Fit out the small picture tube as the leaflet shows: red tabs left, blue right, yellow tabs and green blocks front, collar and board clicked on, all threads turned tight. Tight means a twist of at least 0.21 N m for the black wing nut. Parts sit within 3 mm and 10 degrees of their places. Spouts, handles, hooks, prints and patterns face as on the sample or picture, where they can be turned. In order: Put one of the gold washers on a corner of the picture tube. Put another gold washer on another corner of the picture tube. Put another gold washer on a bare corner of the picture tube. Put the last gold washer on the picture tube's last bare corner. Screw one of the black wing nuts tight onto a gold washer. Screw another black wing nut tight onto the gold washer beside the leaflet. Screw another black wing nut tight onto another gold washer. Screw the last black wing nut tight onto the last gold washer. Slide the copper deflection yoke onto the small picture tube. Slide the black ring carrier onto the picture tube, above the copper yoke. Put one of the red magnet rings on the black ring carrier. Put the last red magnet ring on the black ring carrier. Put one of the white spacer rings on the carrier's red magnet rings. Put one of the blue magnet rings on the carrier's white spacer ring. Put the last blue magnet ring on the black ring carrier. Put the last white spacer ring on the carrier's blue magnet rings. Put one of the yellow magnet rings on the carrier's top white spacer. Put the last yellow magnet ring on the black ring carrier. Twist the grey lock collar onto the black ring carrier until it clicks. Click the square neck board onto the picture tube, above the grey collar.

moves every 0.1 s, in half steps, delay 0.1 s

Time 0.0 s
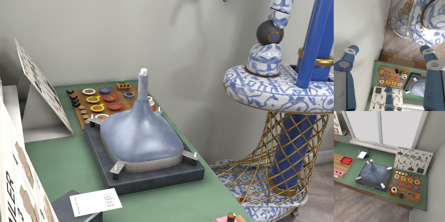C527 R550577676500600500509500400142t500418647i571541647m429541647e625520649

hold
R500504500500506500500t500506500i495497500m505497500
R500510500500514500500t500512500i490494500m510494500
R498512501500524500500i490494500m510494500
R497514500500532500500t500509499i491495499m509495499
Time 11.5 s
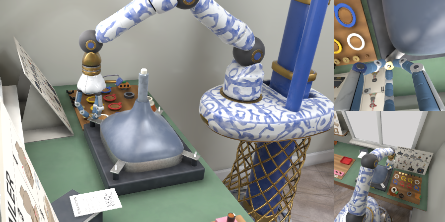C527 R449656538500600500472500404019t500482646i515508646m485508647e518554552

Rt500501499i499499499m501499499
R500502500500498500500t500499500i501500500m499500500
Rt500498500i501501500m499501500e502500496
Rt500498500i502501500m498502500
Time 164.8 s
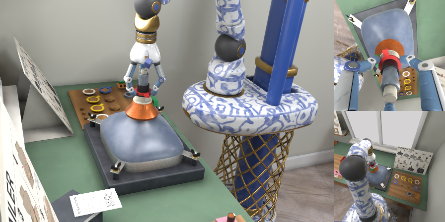C527 R492619515500600500407500537052t500467647i530518647m471517647e544525568

R500480500t500494500i504502500m496502500
R500460500i503502500m496502500
R500434503t500497500
R497416505m499501500
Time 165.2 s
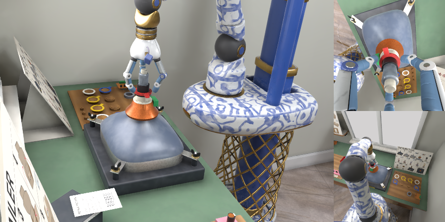C527 R492613515500600500407500537061t500461647i533519647m467519647e546524570

R494406512500502500500
R491408520i499500500
R485432530502504499500
R480466539502504499500
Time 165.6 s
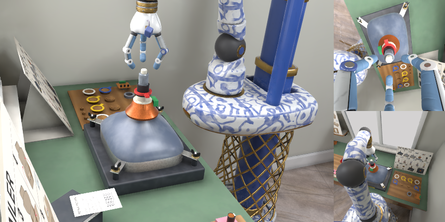C527 R491594519500600500408500538062t500461647i534520647m467519647e549523574

R472506551
R467538560500502500500
R462564564500504500500
R460578565
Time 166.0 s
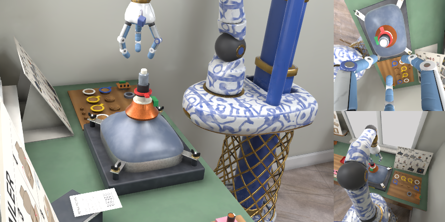C527 R485597530500600500408500540061t500461647i533520647m467519647e549522576

R459584561501502502500
R461588557501504502500
R463588553
R462588551500502500500
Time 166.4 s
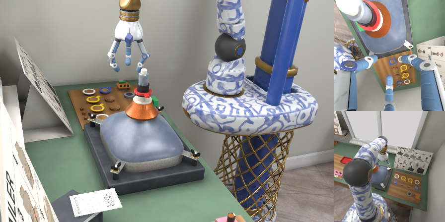C527 R476616543501600500409500542061t500461647i533520647m467519647e542524575

R461592550500502500500
R461592547501504502500
R460592545
R458592547500504503500
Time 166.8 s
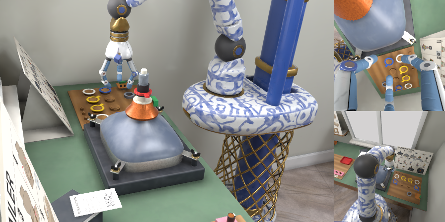C527 R468635553501600500410501544061t500461647i533520647m467519647e529530572

R458592544
R459592541
R459592538500502500500
R462590533500504503500
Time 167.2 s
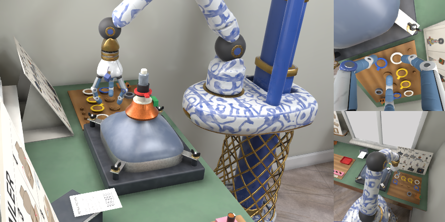C527 R459655562501600500411501545061t500461647i533520647m467519647e514539572

R474572521500504503500
R486550511
R494524502
hold
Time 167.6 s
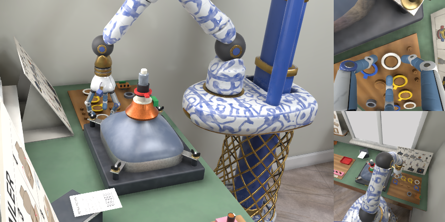C527 R454669566501600500412500547061t500461647i533520647m467519647e506546572

R500500500
hold
R500502500
R498508501
